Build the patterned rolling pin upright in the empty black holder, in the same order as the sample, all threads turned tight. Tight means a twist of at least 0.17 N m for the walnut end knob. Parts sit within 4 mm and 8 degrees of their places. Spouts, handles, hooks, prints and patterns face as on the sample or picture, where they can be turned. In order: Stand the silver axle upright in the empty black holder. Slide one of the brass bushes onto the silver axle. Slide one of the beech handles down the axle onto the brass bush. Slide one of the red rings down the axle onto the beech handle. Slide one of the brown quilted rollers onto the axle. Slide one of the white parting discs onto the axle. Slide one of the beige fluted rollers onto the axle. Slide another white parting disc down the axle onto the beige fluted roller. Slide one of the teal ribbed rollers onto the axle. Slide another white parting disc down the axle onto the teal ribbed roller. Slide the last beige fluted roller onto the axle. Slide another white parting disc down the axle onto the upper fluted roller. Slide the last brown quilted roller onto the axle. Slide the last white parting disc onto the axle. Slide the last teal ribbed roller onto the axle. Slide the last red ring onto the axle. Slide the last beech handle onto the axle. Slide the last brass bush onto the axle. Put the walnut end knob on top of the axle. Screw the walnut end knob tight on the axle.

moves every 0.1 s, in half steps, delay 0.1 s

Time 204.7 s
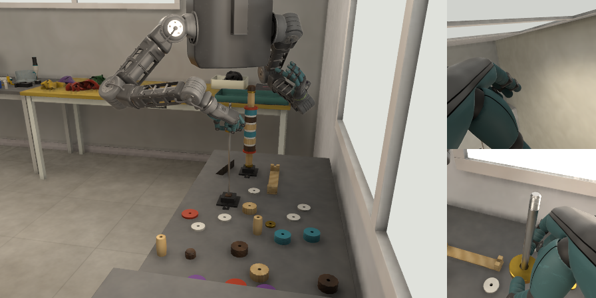C520 R509606579510588546598499483019t518523607i517569608m506545564r490542557e403572603 L561549623423437493468529590096t515512623i521394624m504394625r487393622e559570729

R500588500
R500588500
R500588500
R499588502
R500588500
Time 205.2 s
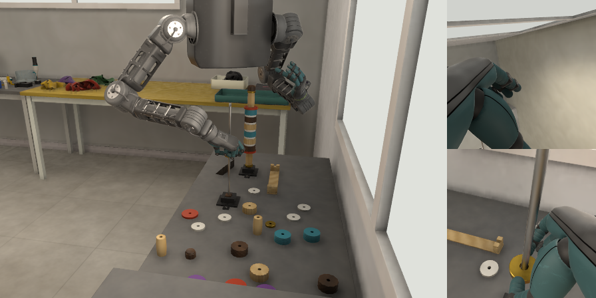C520 R509630579509588546598499483019t518523607i517569608m506545564r490542557e407578608 L561549623423437493468529590096t515512623i521394624m504394625r487393622e559570729

R500588500
R500586500t499502499i501494497
R500584500
R500574500
R500562500
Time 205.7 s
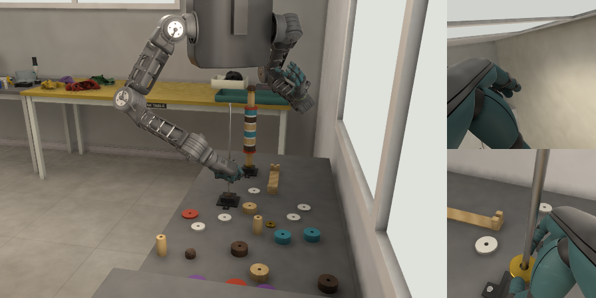C520 R509653579510588546598498482019t518523607i517569608m506545564r490542557e414583610 L561549623423437493468529590096t515512623i521394624m504394625r487393622e559570729

R500550500
R500538500
R500524500
R500514500t499502499i500495498
R500506500t499501500i500496499m500500502r500500501
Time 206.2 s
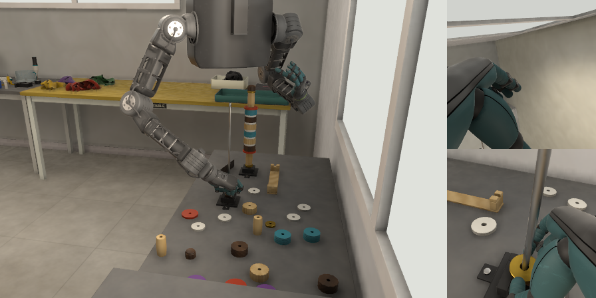C520 R509664579510588546598499482019t517523607i517569608m506545564r490542557e418586611 L561549623423437493468529590096t515512623i521394624m504394625r487393622e559570729

Rr500500502
Rm500499503r500499503
Rt499501499
hold
Rt500499503i500500505m500500501
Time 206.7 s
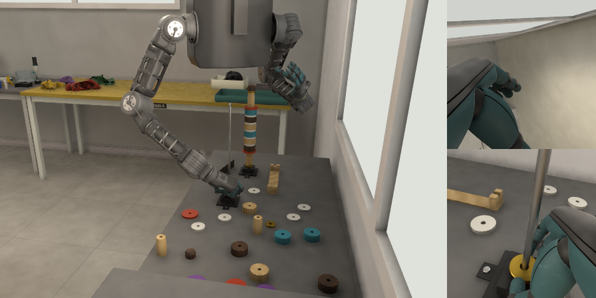C520 R509665579510589546598499482019t517523607i517569608m506544567r490541560e418586611 L561549623423437493468529590096t515512623i521394624m504394625r487393622e559570729

Rt501493512i498512515m500500502r500500501
Rt497479517i497527516m500500505r500500503
Rt497469512i498535510m500500506r500499505
Rt494475506i499534504r500499505
Rt501485500
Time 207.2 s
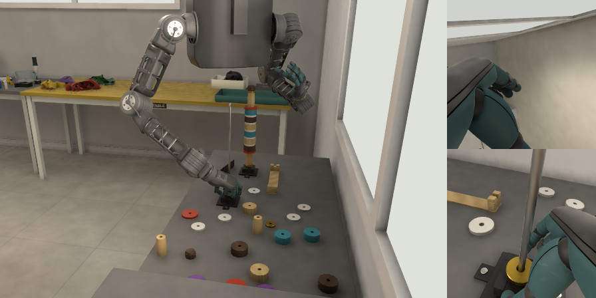C520 R508665579509589546598499482058t515498624i514599625m506544573r490540564e418586611 L561550623423437493468529590096t515512623i521394624m504394625r487393622e559570729

Rt501495499i501503499
Rt501496499i500501500
hold
hold
hold
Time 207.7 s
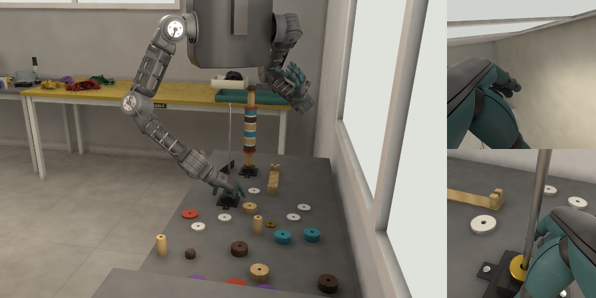C520 R509665579510588546598499482072t515488623i515606624m506544574r490540566e418586611 L561549623423437493468529590096t515512623i521394624m504394625r487393622e559570729

R497496479500502500500t500508501i500496501
R494490453500504500500t500517502i500489502
R493480426502512501500t500516501i500488501
R495474412502520501500t500513500i500486500
R500472415502528501500t500511500i500489500
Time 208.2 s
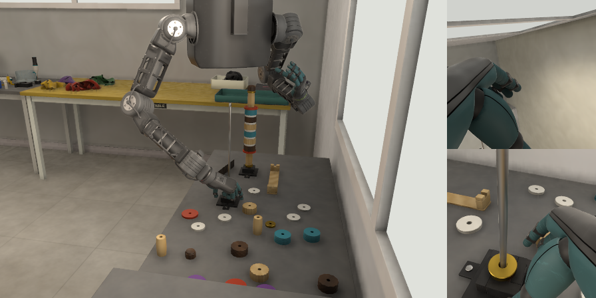C520 R507662567512588546597499476050t515503625i515594625m506544574r490540566e420585606 L561549623423437493468529590096t515512623i521394624m504394625r487393622e559570729

R506474425502532501500t500512500i500488500
R511476435504534499500t500507500i500489500
R515474436502536499500t500504500i500495500
R519472430502536499500t500499500
R523470423502536499500t500507499i500493499m500500499r500500499
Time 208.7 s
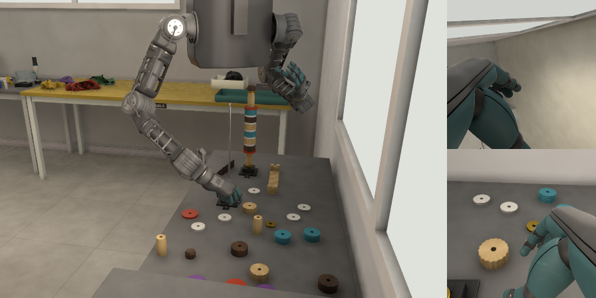C520 R510654548526587542585499448031t515515624i515579625m506544574r490540566e422585603 L561549623423437493468529590096t515512623i521394624m504394625r487393622e559570729

R528470412502536499500t500502500i500498500m500500501r500500501
R530472411502536501500t500508499i500491499m500500499r500500499
R532484418500536500500t500498500i500502500m500500501r500500501
R535498433501536498500i500502500
R535520455501536498500
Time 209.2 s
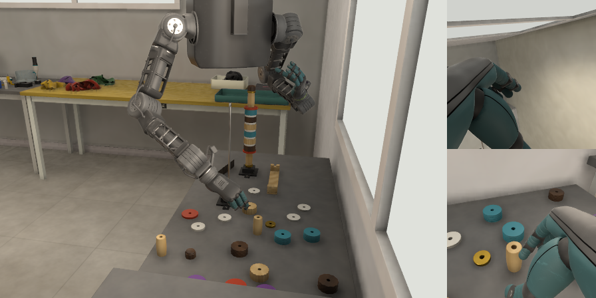C520 R518648525540586532563500422024t515519624i515574625m506544574r490540566e432585596 L561549623423437493468529590096t515512623i521394624m504394625r487393622e559570729

R534538474500534500500
R523550490499524502500
R513548497499514502500
R504530501
hold
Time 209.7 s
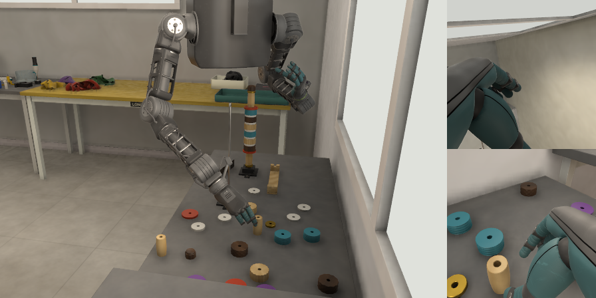C520 R525658519546585523544500410028t515517624i515577625m506544574r490540566e441588598 L561549623423437493468529590096t515512623i521394624m504394625r487393622e559570729

R500502500
hold
R500500500
hold
R505504503
